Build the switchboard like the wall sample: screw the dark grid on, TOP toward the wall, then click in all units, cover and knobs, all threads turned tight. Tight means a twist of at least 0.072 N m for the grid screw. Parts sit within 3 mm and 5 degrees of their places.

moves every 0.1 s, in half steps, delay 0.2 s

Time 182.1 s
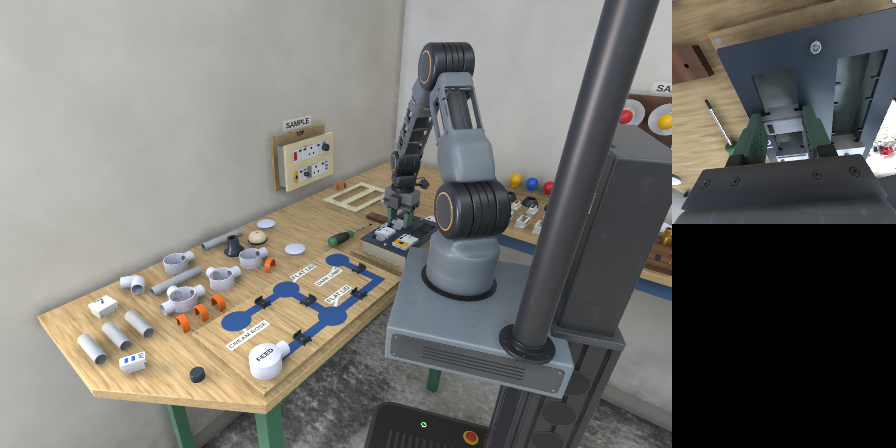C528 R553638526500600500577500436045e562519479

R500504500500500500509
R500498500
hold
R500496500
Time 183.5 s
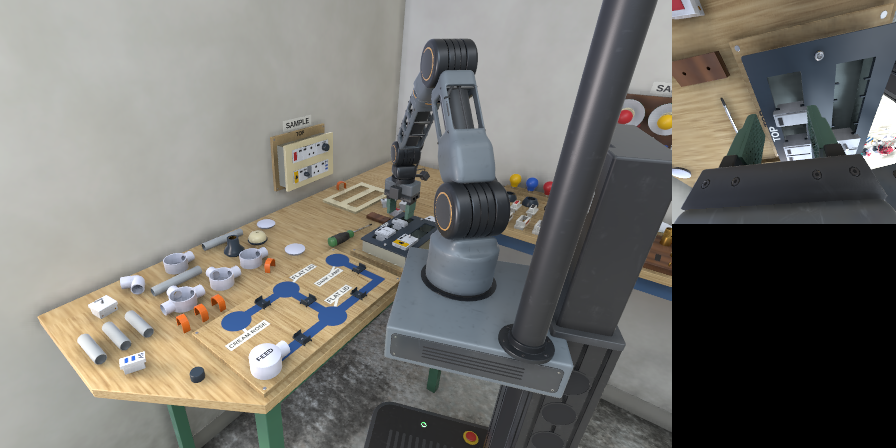C528 R553632535500600500577500436054e563518479

R502502620500510500500
R502506616500510500500
R500522590
R500536560502504500500
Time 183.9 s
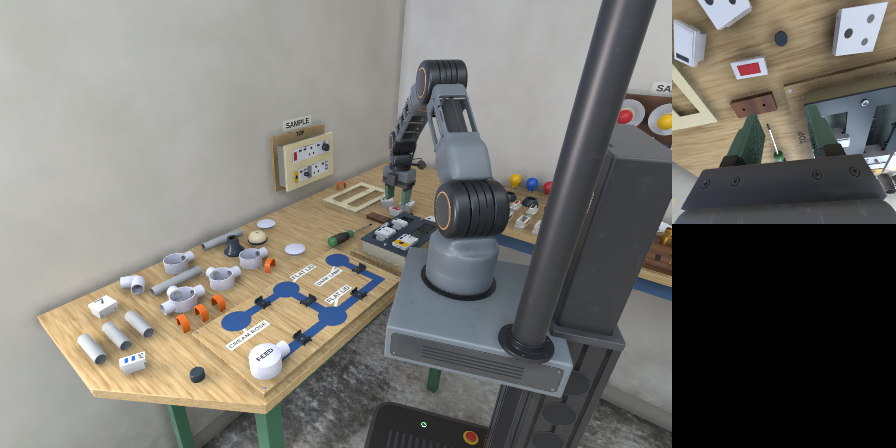C528 R554632560500600499572500430054e563532492

R500540530
R500536510
R500522500
hold
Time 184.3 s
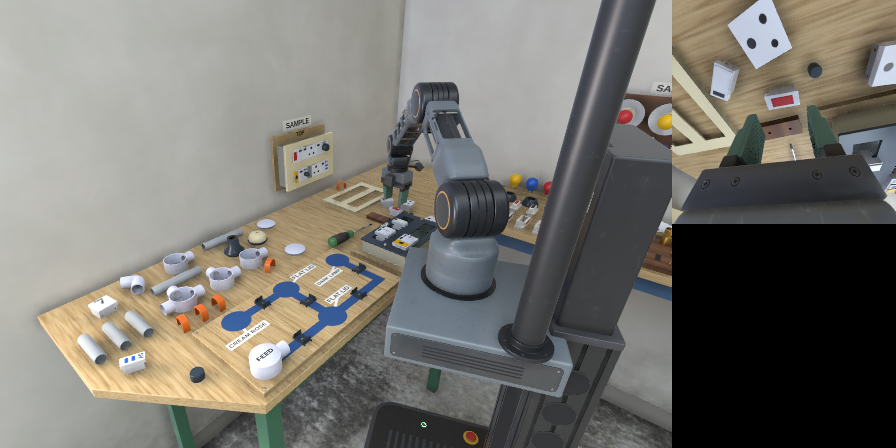C528 R554639569500600500571500429054e562541498

hold
hold
R498512500500498500500
R498526500
R498530500500498500500
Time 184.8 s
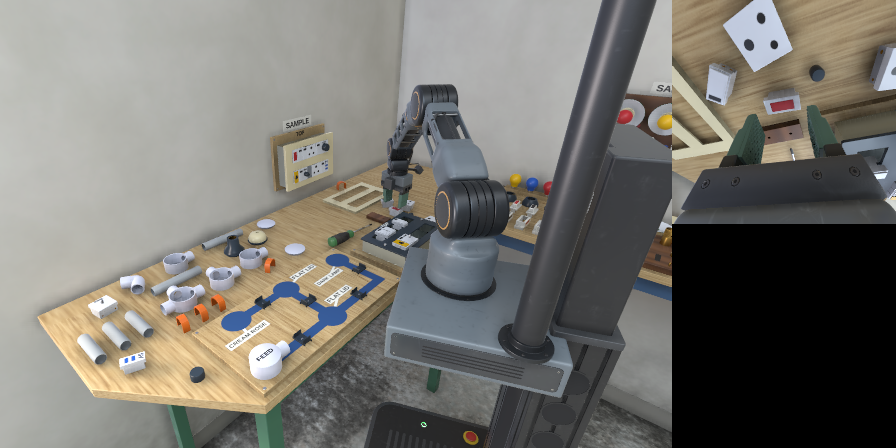C528 R554641569500600500571500429054e562543499

R500526498
R500518498
R500512500
hold
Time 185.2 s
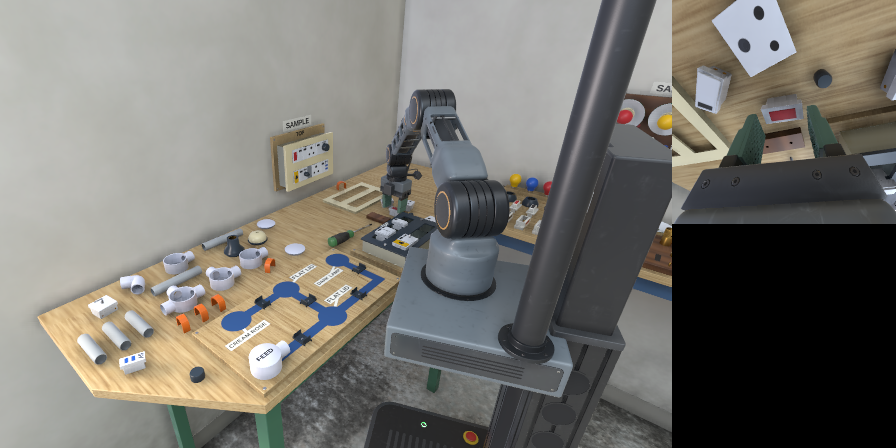C528 R554646568500600500572500430054e562546501

hold
R500500500500500500478
hold
hold
hold
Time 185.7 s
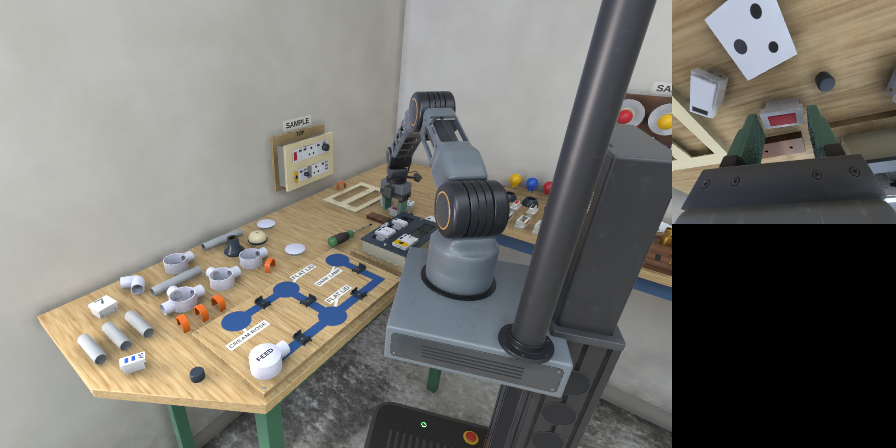C528 R554648568500600500572500430054e562547501

hold
hold
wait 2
R500484500
R500464498
